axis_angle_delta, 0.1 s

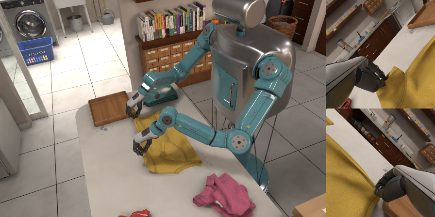R 582 -156 44, 7 0 -100, 100 1 7, 0, tips 16 42 123, 21 57 125, 4 56 124. L 622 142 81, 8 -2 -100, -97 23 -8, 0, tips 12 -45 122, 23 -52 124, 3 -55 126. Base. Camera 758 908 899, -24 -76 -61, -93 35 -7

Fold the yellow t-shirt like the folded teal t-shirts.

right position: -0.5 0.0 0.3; rotation: 0.16 -0.99 0.00 1.1; thumb: 0.2 2.3 -1.1; index: -0.1 -1.7 -0.7; middle: 0.1 -0.7 -0.3
left position: -1.5 0.0 0.9; rotation: -0.03 -0.20 0.98 3.6; thumb: 0.6 -2.4 -1.2; index: -0.3 1.6 -0.8; middle: 0.2 1.1 -0.5
base: 0.0 0.0 0.0
